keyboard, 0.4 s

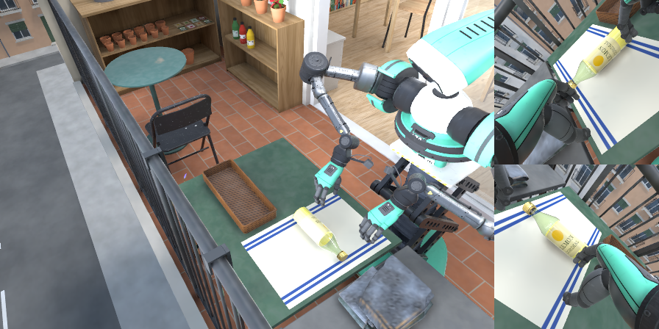R 221 1010 894, 1 100 0, -78 0 -63, 60, tips 15 9 124, 24 85 126, 6 84 125, -10 40 66, -22 39 60. L 344 1005 732, 0 100 1, 93 0 36, 60, tips 15 -9 124, 21 -84 126, 4 -85 125, -12 -85 122, -27 -83 111. Base. Camera 1093, -5 68 74, 100 8 0

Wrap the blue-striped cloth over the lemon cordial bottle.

R> d18 f39 w24 q2 x1 L> d3 f44 w16
